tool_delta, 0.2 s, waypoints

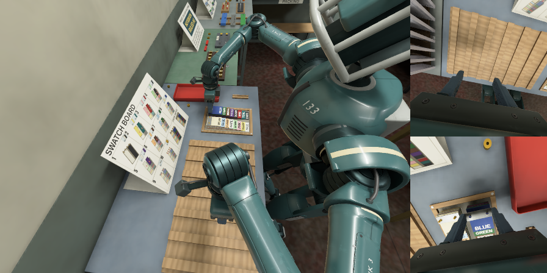R -4 655 702, -1 100 1, 13 -1 99, 57. L 21 484 151, 1 100 0, 13 0 99, 66. Base. Camera 1515, -4 79 61, 100 5 0

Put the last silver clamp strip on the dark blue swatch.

R499500509499500500489 L500500500500500500500 B500500500
